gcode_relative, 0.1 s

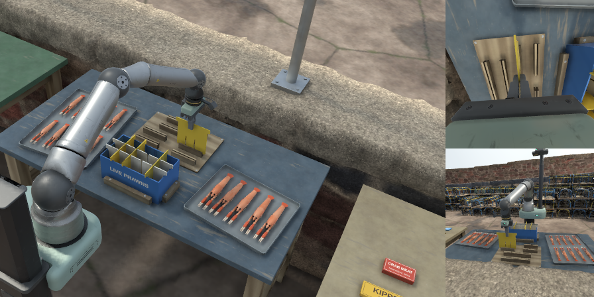R 709 -82 147, 0 0 -100, -100 0 0, 2. Base. Camera -639 -761 1401, 69 27 -67, 45 -88 11

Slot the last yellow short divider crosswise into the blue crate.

G91 G1 X-3.2 Y0.0 Z14.3 A0.0 B-0.1 C2.0 S0.4
